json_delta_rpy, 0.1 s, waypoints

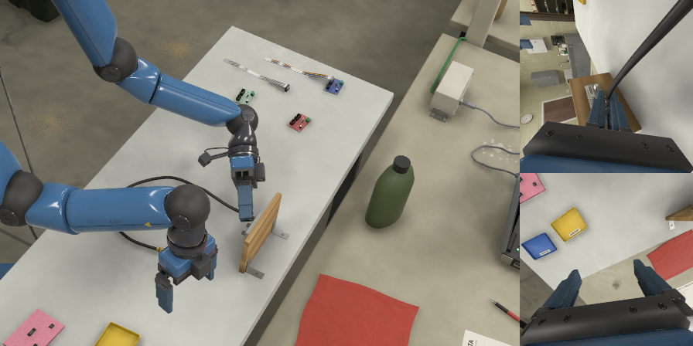R 606 -119 205, 6 0 -100, 31 95 2, 94. L 590 209 60, 47 -79 -40, 2 46 -89, 11. Base. Camera 961 -958 1517, -20 65 -73, 90 41 12

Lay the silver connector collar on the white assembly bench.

{"right": {"position": {"x": -1.3, "y": 0.0, "z": 0.0}, "rotation": {"roll": 0.3, "pitch": 0.1, "yaw": 0.6}}, "left": {"position": {"x": -2.5, "y": -0.1, "z": 0.1}, "rotation": {"roll": -6.9, "pitch": 0.4, "yaw": 0.3}, "grip": 0.09}, "base": {"forward": 0.0, "left": 0.2, "turn_left": 0.0}}
